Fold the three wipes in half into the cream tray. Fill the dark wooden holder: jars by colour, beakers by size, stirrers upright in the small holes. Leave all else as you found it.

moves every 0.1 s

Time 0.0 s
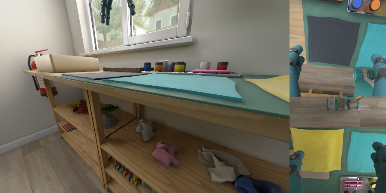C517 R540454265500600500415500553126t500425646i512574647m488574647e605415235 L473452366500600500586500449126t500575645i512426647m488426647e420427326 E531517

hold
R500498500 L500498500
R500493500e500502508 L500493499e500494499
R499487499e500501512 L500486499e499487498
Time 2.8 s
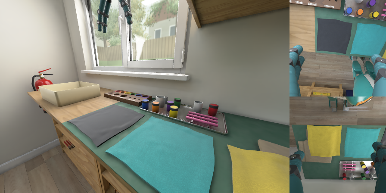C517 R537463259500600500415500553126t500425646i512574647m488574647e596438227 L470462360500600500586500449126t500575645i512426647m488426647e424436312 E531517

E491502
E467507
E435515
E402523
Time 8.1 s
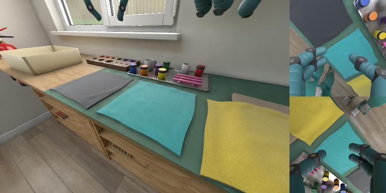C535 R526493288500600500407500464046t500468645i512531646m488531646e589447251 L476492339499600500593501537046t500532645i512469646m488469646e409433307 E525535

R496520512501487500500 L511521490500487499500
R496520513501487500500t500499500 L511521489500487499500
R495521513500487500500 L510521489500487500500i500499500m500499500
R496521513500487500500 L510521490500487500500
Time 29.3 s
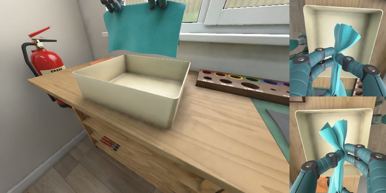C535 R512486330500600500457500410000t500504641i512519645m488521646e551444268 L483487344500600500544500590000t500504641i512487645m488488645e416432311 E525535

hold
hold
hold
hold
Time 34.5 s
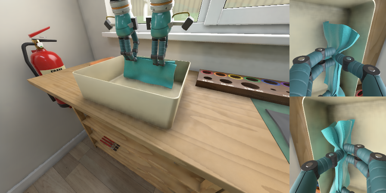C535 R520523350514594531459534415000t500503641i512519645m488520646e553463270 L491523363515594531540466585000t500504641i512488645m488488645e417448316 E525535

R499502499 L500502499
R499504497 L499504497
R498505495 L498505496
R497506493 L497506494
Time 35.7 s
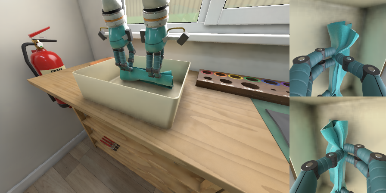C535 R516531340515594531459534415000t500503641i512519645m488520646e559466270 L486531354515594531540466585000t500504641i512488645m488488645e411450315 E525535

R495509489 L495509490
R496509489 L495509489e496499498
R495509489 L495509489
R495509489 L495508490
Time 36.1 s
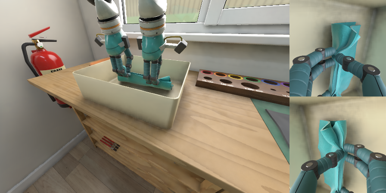C535 R513535336515594531460534415000t500503641i512519645m488520646e560468269 L484535349515594531540466585000t500504641i512488645m488488645e410450314 E525535

R495510489e502501500 L494510490
R495509490 L495510490
R495508490 L495509489
R495508489 L495507489
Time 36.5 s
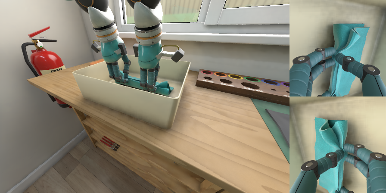C535 R511539331515594531459534415000t500503641i512519645m488520646e561469269 L482539345515594531541466585000t500504641i512488645m488488645e408452314 E525535

R496508489 L495507489
R496507490 L495507490
R496505490 L495506491
R496503492 L496504493
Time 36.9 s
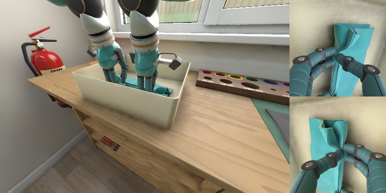C535 R509542327515594531459534415000t500503641i512519645m488520646e561471269 L480542341515594531541466585000t500504641i512488645m488488645e406453313 E525535

R497503493 L497503493
R498502495 L498502495
R499501497 L498501497
hold
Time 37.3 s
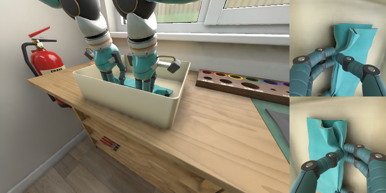C535 R508543324515594531460534415000t500503641i512519645m488520646e561471269 L479543338515594531541466585000t500504641i512488645m488488645e405454313 E525535

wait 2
Rt500518487i500481493m500479492 Lt500481488i500519491m500519491
Rt500500497i500492497m500490496 L500500500t500497497i500506497m500506497
Rt500477504i500504501m500502500 Lt500516503i500491501m500491501
Rt500471504i500508501m500507501 Lt500523504i500485501m500485501
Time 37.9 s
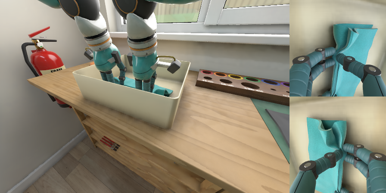C535 R508543324515594531459534415003t500498641i512518645m488519645e561471269 L479543338515594531540466585003t500507642i512487645m488487645e405454313 E525535

Rt500469504i500511502m500509502 Lt500525504i500483501m500483501
Rt500482501i500507501m500507501 Lt500514502i500490501m500489501
R499500500t500494500m500503500 Lt500505500m500496500
hold
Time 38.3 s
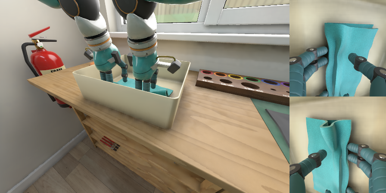C535 R508543324515594531460534415040t500470645i512527647m488527647e561471269 L479543338515594531540466585040t500529645i512473647m488472646e405454313 E525535

Rt500502500 Lt500499500i500501500m500501500
R500500500 Li500501500
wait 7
R500498499 L500498500
R500496499 L499496499
R499494499 L499494498
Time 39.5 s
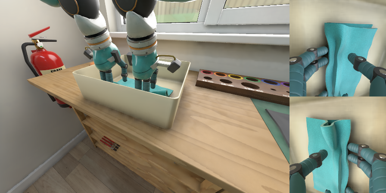C535 R508542324515594531460534415038t500472645i512527647m488527647e562471269 L479543338515594531540466585038t500528645i512473647m488473646e404453312 E525535

R499493498 L499493498
R499491497 L499491498
R499489497 L499489497
R499487498499499500500 L499488497
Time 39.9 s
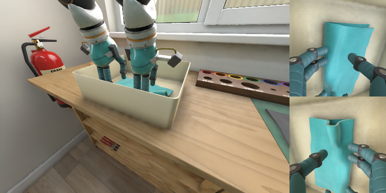C535 R507538323515594531460534415038t500472645i512527647m488527646e562468269 L478539337515594531540466585038t500528645i512473647m488473646e403451311 E525535

R499485499498499501500 L499485499498500501500e499489497
R499482499497500502500 L500482500496500502500e501486498
R500478500495500502500 L500478500495500502500
R501476501494500502500 L500476500494500503500
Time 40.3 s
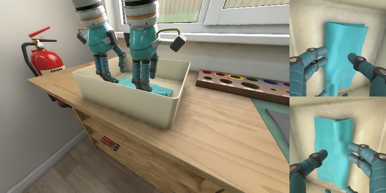C535 R507530322512596526459529413038t500472645i512527647m488527646e563465269 L478531336513596526541471586038t500528645i512473647m488473646e402446310 E525535

R501473501494500503500 L500473502494500503500
R500474501494500503500 L500474501494500503500
R501476501494501503500 L501475501494500503500
R500479501494500502500 L501478501495500503500
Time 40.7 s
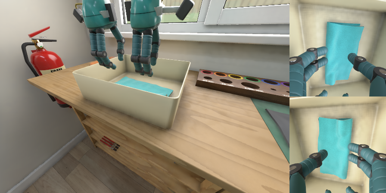C535 R507519322508598518458519411038t500472645i512527647m488527646e563460269 L478519337509598517542481589038t500528645i512473647m488473646e403442309 E525535

R500483501496500502500 L500483500496500502500
R500488500497500501500 L500489500497500501500
R500494500 L500494500498500501500
hold
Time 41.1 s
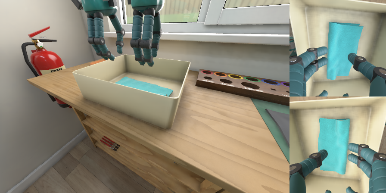C535 R507513323506599513458514410038t500472645i512527647m488527646e562457269 L478514337506599513542486589038t500528645i512473647m488473646e404440309 E525535

hold
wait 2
B500498500
B500495500
B500492500
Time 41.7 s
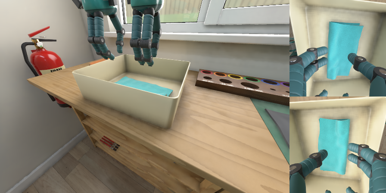C535 R507513322506599513458514410038t500472645i512527647m488527646e562457269 L478514336506599513543486589038t500528645i512473647m488473646e405440309 E525535

B499489500
B499486500
B499484500
B500482500
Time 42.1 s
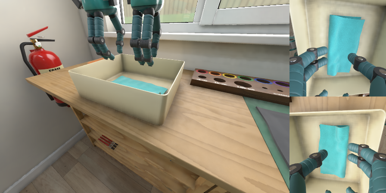C535 R504513318506599513459514410038t500472645i512527647m488527646e559457265 L474514331506599513541486590038t500528645i512473647m488473646e401440303 E525535

R501500500 B500480500
B499478500
B499476500
B499473500
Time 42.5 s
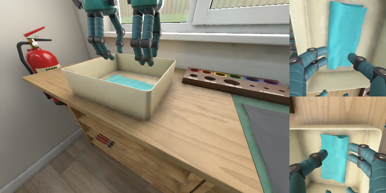C536 R505515318506599513459514410038t500472645i512527647m488527646e560459265 L475515331506599513541486590038t500528645i512473647m488473646e402442303 E525535

B499471500
B498470500
B498468500
B499466500
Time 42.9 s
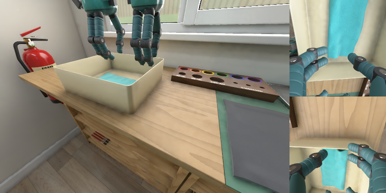C535 R507512321506599513459514410038t500472645i512527647m488527646e563456268 L478513335506599513542486590038t500528645i512473647m488473646e405439307 E525535

B499465500
L501500501 B499464500
B498463500
B498462500
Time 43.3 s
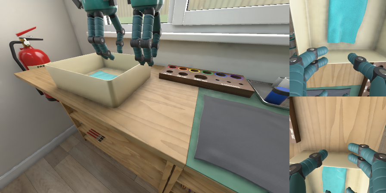C535 R504511316506599513459514410038t500472645i512527647m488527646e559455263 L475511330506599513541486590038t500528645i512473647m488473646e401437301 E525535

B498462500
B499461500
B499460500
B498460500
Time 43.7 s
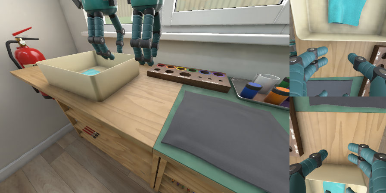C535 R507513318506599513459514410038t500472645i512527647m488527646e562457265 L477513332506599513542486590038t500528645i512473647m488473646e404439304 E525535

B498461500
B498461500
B499461500
B499462500
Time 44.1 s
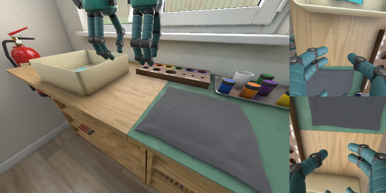C535 R506515317506599513459514410038t500472645i512527647m488527646e561459264 L476515331506599513542486590038t500528645i512473647m488473646e403441303 E525535

B499463500
B498463500
B498464501
B499466501
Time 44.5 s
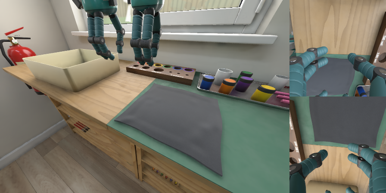C535 R507513319506599513459514410038t500472645i512527647m488527646e562457266 L477514332506599513541486590038t500528645i512473647m488473646e404440304 E525535

B499468500
B499469499
B499470500
B499472500
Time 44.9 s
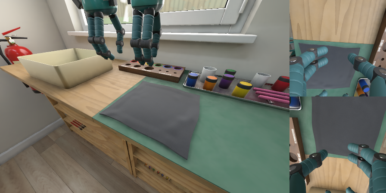C535 R504513319506599513457514411038t500472645i512527647m488527646e558457264 L475513333506599512544486589038t500528645i512473647m488473646e401439306 E525535

B498475500
B499477500
B499479500
B499481500
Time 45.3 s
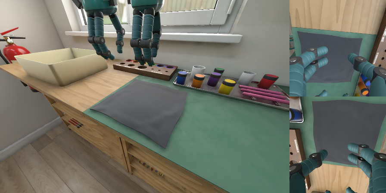C535 R502514321506599513459514410038t500472645i512527647m488527646e558458268 L473515335506599513542486590038t500528645i512473647m488473646e400441306 E525535

B499483500
B500486500
B500488500
B500491500
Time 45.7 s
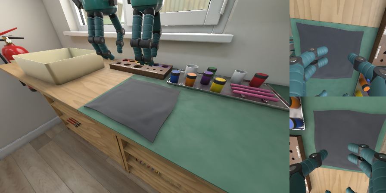C534 R506513318506599513458514410038t500472645i512527647m488527646e561457265 L476513332506599513542486590038t500528645i512473647m488473646e403439304 E525535

B500494500
B500497500
hold
hold
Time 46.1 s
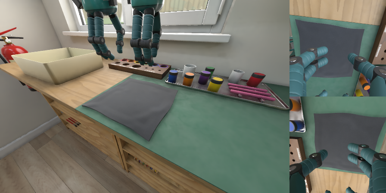C535 R500514317506599513459514410038t500472645i512527647m488527646e555458264 L470514330506599513541486590038t500528645i512473647m488473646e397441302 E525535

hold
hold
R500502499 L500502500
R500504499499501501500 L500504500499501501500
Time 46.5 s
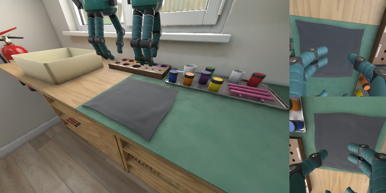C535 R500514316506599513459514410038t500472645i512527647m488527646e555458264 L470515330506599513541486590038t500528645i512473647m488473646e397441302 E525535

R500508498497502502500 L501507499497502502500
R500511498496502502500 L501510499496502502500
R500513497495502502500 L501513499495502502500
R501514496495503502500 L501514499495502502500
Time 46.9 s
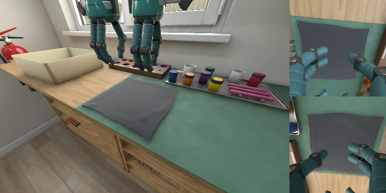C535 R504519316504600507456508411038t500472645i512527647m488527646e560462264 L476520331503600507545492589038t500528645i512473647m488473646e404443305 E525535

R500514496495503503500 L501513499495503502500
R500512497496502502500 L501511499496502502500
R500508498497502501500 L501508499497501502500
R500506498498501501500 L500505499
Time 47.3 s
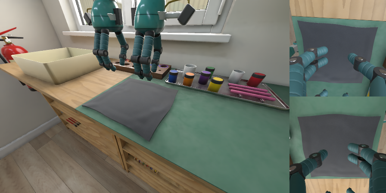C535 R505524314501600501452501412038t500472645i512527647m488527646e559466264 L476525330500600500548499588038t500528645i512473647m488473646e408446307 E525535

L500502500
L500501500500501500500
hold
hold
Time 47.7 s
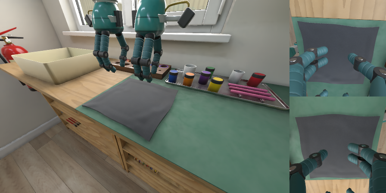C535 R500524313500600500452500412038t500472645i512527647m488527646e555466264 L471524329500600500548500588038t500528645i512473647m488473646e403445306 E525535

R501503500 L501503500
R501506500 L501506500
R502511499 L502512500
R502516499500501500500 L503516499
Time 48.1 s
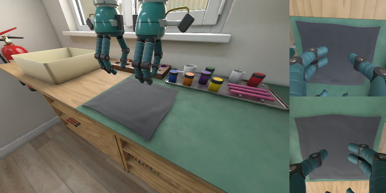C535 R500527313500600500453500412038t500472645i512527647m488527646e556467264 L472527329500600500548500588038t500528645i512473647m488473646e404447307 E525535

R503521499 L503521499
R503522499 L504523500
R503524499 L504525499
R503523499 L504524499
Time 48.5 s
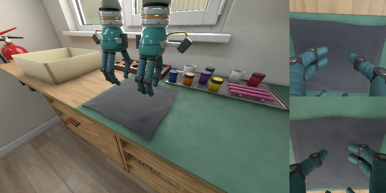C535 R502537313500600500452500412038t500472645i512527647m488527646e556473263 L473537329500600500548500588038t500528645i512473647m488473646e407451309 E525535

R503521498 L503522499e509508504
R503518499 L503518500
R502513499 L503512500
R501508500 L501509499
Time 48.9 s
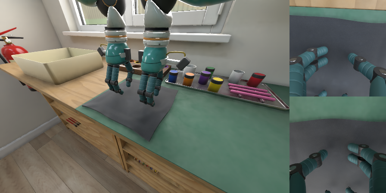C535 R503545312500600500452500412038t500472645i512527647m488527646e557478262 L474545328500600500548500588038t500528645i512473647m488473646e409455310 E525535

R501503500500501500500 L500504500500500500500
hold
hold
hold
R500501500
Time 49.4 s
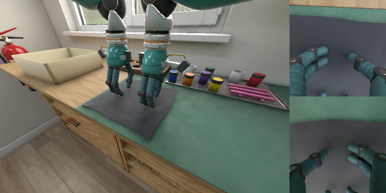C535 R503545312500600500451500413038t500472645i512527647m488527646e557478262 L475546328500600500548500588038t500528645i512473647m488473646e410456310 E525535

R500502500 L500502500
R500503500 L500503500
R500503500 L500503500
R500503500 L500503500
